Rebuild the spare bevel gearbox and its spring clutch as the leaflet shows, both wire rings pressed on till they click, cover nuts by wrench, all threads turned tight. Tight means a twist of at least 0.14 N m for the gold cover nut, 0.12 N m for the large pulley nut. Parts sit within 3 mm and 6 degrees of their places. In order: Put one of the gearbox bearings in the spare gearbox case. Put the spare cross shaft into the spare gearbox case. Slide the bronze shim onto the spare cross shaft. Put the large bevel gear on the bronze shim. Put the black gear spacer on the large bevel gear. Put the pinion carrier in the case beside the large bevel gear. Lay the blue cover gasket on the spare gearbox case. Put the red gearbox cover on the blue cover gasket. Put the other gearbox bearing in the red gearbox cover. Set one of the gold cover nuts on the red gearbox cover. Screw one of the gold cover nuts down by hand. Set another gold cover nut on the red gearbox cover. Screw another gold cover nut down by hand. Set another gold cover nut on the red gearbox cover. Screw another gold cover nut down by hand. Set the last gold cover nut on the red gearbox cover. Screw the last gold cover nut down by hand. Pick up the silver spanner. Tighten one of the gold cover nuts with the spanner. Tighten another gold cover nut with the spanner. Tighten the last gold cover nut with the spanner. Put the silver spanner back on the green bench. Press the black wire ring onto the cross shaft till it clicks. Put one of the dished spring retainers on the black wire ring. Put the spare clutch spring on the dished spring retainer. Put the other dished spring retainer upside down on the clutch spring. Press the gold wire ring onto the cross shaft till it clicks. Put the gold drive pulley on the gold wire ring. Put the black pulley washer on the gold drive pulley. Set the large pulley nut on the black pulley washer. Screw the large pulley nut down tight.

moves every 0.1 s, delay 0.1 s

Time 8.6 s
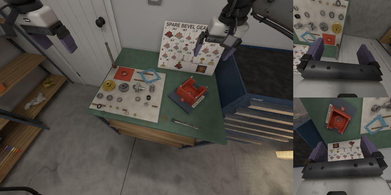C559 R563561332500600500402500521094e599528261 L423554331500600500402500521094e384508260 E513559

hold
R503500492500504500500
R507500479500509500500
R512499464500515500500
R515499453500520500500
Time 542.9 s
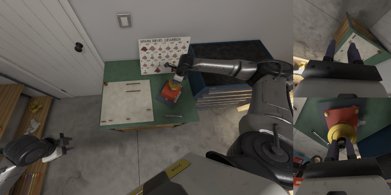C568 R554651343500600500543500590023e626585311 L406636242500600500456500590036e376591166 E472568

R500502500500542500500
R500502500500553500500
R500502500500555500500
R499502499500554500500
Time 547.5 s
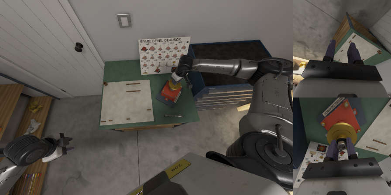C568 R554652343500600500418500443023e626583311 L406636242500600500456500590036e376591166 E472568

hold
hold
R500500500500521500490
R500500500500542500500e499499501
R500500500500552500500
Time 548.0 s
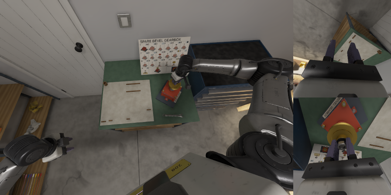C568 R554652343500600500405500468023e626583311 L406636242500600500456500590036e376591166 E472568

R500500500500553500500
R500500500500553500500
R500500500500553500500
R500500500500553500500
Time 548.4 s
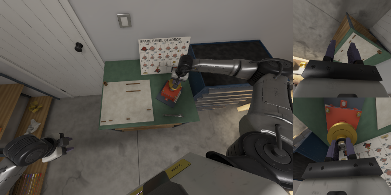C568 R554652343500600500409500542023e626584311 L406636242500600500456500590036e376591166 E472568

R500500500500553500500
R500500500500552500500e500499500
R500500500500553500500
R500500500500553500500
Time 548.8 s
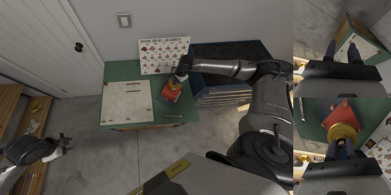C568 R554652343500600500464500593023e626584311 L406636242500600500456500590036e376591166 E472568

R500500500500553500500
R500500500500553500500
R500500500500553500500
R500500500500553500500
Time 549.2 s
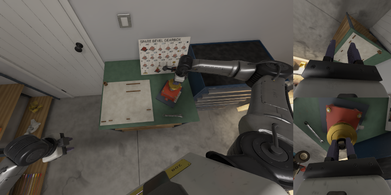C568 R554652343501600500539500592023e626586311 L406636242500600500456500590036e376591166 E472568

R500500500500552501500e500500500
R500499500500552500500
R500499500500553500500
R499499500500553500500
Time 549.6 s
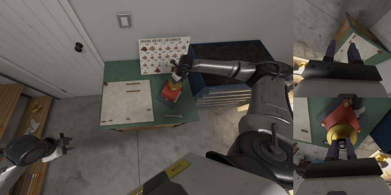C568 R554652343500600500591500541023e626586310 L406636242500600500456500590036e376591166 E472568

R500499500500553500500
R500499500500553500500
R500499500500549500510
R500499500500531500500
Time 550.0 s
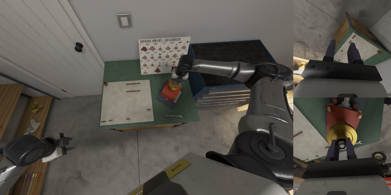C568 R554652343500600500595500468023e627588310 L406636242500600500456500590036e376591166 E472568

R500499500500512500500
hold
R500500500500496500500
R500500500500479500500e501495501
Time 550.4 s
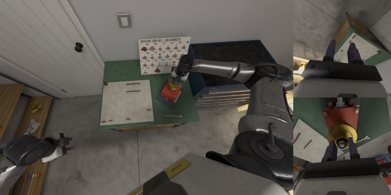C568 R554652343500600500591500459033e627588310 L406636242500600500456500590036e376591166 E472568

R500500500500460500500
R500500500500449500500
R500501500500447500500
R500500500500447500500
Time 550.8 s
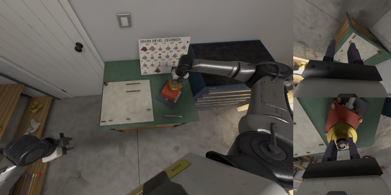C568 R554652342500600500597500523033e627587310 L406636242500600500456500590036e376591166 E472568

R500500500500447500500
R500500500500448500500
R500500500500448500500
R500500500500447500500e499495502
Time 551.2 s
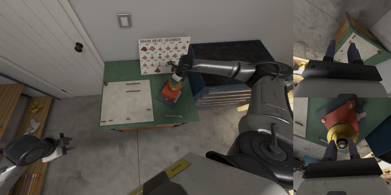C568 R554652343500600500555500584033e627586310 L406636242500600500456500590036e376591166 E472568

R500500500499447500500
R500500500500447500500
R500500500500447500500
R500500500500447500500
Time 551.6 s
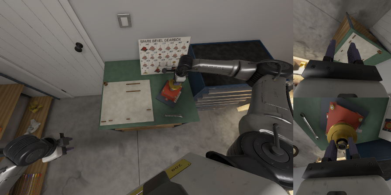C568 R554652342500600500482500598033e626585311 L406636242500600500456500590036e376591166 E472568

R500500500499447500500
R500500500499448500500
R500500500500448500500
R500500500500447500500e500496501
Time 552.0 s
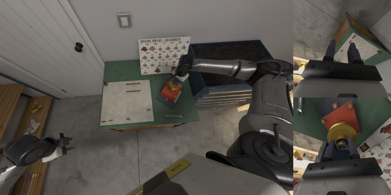C568 R554652343500600500419500559033e626584311 L406636242500600500456500590036e376591166 E472568

R500500500500447500500
R500499500500447500500
R500500500500447500500
R500500500500448500500
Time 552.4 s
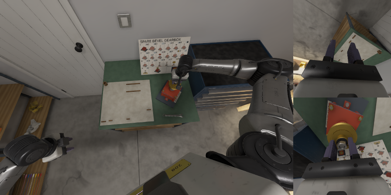C568 R554652342500600500401500486033e626583311 L406636242500600500456500590036e376591166 E472568

R500500500500451500500
R500500500500468500500
hold
hold
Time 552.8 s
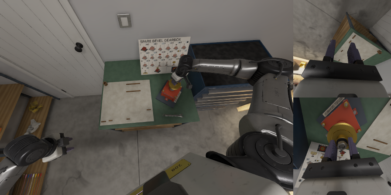C568 R554652343500600500418500443033e626583311 L406636242500600500456500590036e376591166 E472568

R500500500500500500483
hold
hold
hold
hold
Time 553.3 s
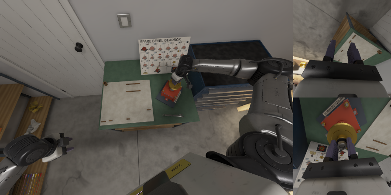C568 R554652343500600500418500442023e626583311 L406636242500600500456500590036e376591166 E472568

hold
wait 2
R500500500500521500490e498497502
R500500500500543500500
R500500500500552500500
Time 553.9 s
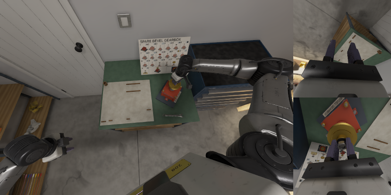C568 R554652343500600500409500460023e626583312 L406636242500600500456500590036e376591166 E472568

R500500500500553500500
R500500500500552500500
R500500500500553500500
R500500500500553500500
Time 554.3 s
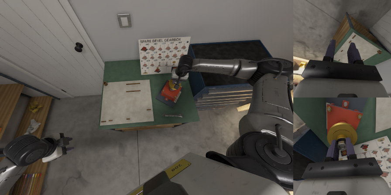C568 R554652343500600500406500533023e626584311 L406636242500600500456500590036e376591166 E472568

R500500500500553500500
R500500500500552500500
R500500500500553500500e501498500
R500500500500553500500
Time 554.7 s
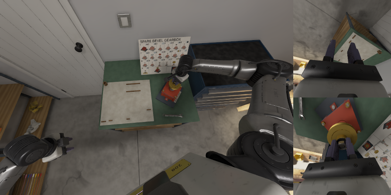C568 R554652343500600500455500589023e626585311 L406636242500600500456500590036e376591166 E472568

R500499500500552500500
R500499500500552500500
R500499500500553500500
R500499500500553500500
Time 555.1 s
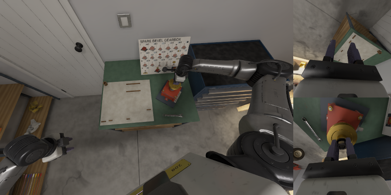C568 R554652343500600500529500596023e627585311 L406636242500600500456500590036e376591166 E472568

R500499500500553500500
R500499500500553500500
R500499500500553500500
R500499500500552500500e500500500
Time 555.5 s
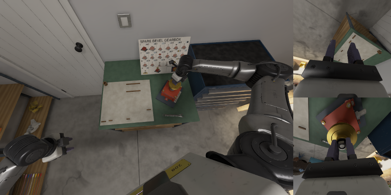C568 R554652343500600500587500549023e627587310 L406636242500600500456500590036e376591166 E472568

R500499500500553500500
R500499500500553500500
R500499500500549500510
R500499500500531500500
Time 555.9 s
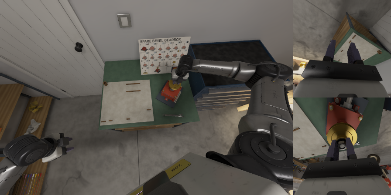C568 R554652343500600500597500476023e627588310 L406636242500600500456500590036e376591166 E472568

R500499500500512500500
hold
hold
R500500500
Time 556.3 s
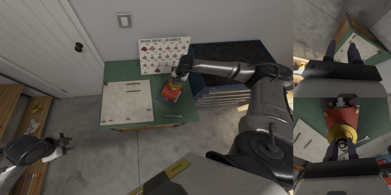C568 R554652343500600500591500458033e627588310 L406636242500600500456500590036e376591166 E472568

R500500500500497500500
R500500500500479500500
R500500500500460500500
R500500500500449500500
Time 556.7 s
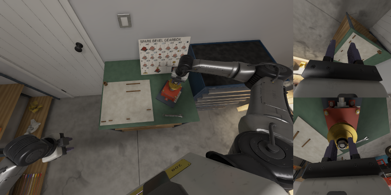C568 R554652343500600500597500477033e627588310 L406636242500600500456500590036e376591166 E472568

R500500500500448500500e499495502
R500500500500447500500
R500500501500447500500
R500501500500447500500
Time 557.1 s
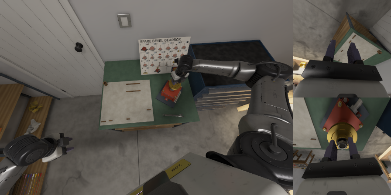C568 R554652343500600500587500550033e627586310 L406636242500600500456500590036e376591166 E472568

R500500500500448500500
R500500500500448500500
R500500500500448500500
R500500500500447500500
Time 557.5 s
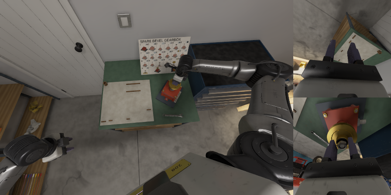C568 R554652343500600500529500596033e627586310 L406636242500600500456500590036e376591166 E472568

R500500500500447500500e499495502
R500500500500447500500
R500499500500447500500
R500500499500447500500
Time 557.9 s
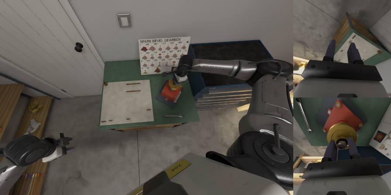C568 R554652343500600500454500589033e626584311 L406636242500600500456500590036e376591166 E472568

R500500500500448500500
R500500500500447500500
R500500500500448500500
R500500500500447500500
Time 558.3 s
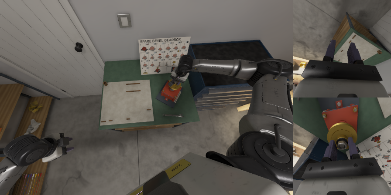C568 R554652343500600500406500533033e626584311 L406636242500600500456500590036e376591166 E472568

R500500500500447500500e499495502
R500500500500447500500
R500500500500451500500
R500500500500469500500
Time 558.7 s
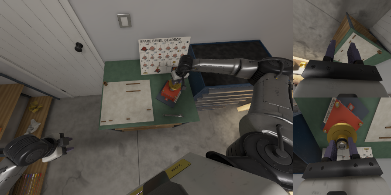C568 R554652343500600500409500459033e626582311 L406636242500600500456500590036e376591166 E472568

R500500500500488500500
hold
R500500500500500500483
hold
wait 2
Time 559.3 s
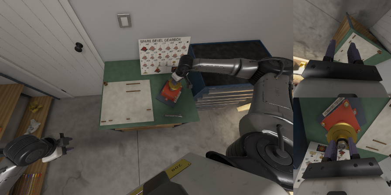C568 R554652343500600500418500443033e626582312 L406636242500600500456500590036e376591166 E472568

hold
hold
hold
hold
R500500500500521500490
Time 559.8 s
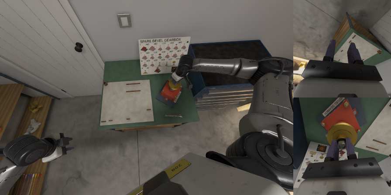C568 R554652343500600500418500443023e626582312 L406636242500600500456500590036e376591166 E472568

R500500500500542500500
R500500500500552500500
R500500500500553500500
R500500500500553500500
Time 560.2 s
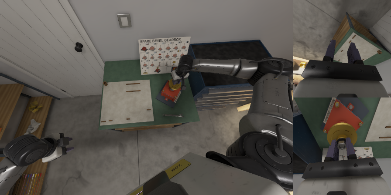C568 R554652343500600500400500496023e626584311 L406636242500600500456500590036e376591166 E472568

R500500500500553500500e499499501
R500500500499553500500
R500500500499553500500
R500500500500553500500
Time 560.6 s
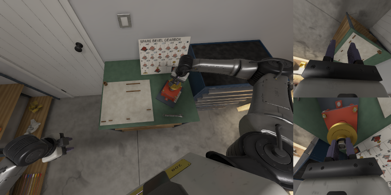C568 R554652343500600500425500566023e626584311 L406636242500600500456500590036e376591166 E472568

R500500499500553500500
R500499500500552500500
R500499500499552500500
R500499500499553500500
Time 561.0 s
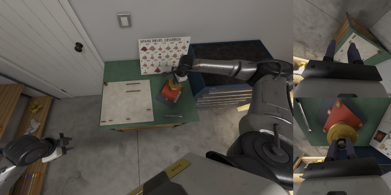C568 R554652343500600500492500600023e627585311 L406636242500600500456500590036e376591166 E472568

R500499500500553500500
R500499500500553500500e500499500
R500499500500553500500
R500499500500553500500
